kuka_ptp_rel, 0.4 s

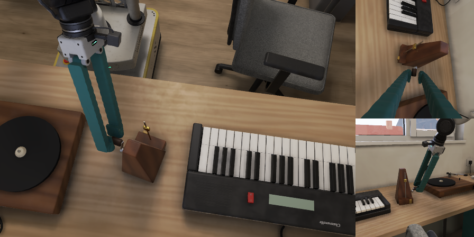R joints -36 -4 126 -20 33 -31, 624 313 93, 47 11 -88, 88 -19 44, 30. Torso joints 101. Camera 805 534 827, -34 -5 -94, -15 99 0

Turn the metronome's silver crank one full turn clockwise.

PTP_REL {A1 1.18, A2 0.12, A3 -1.89, A4 1.69, A5 1.35, A6 -2.76}
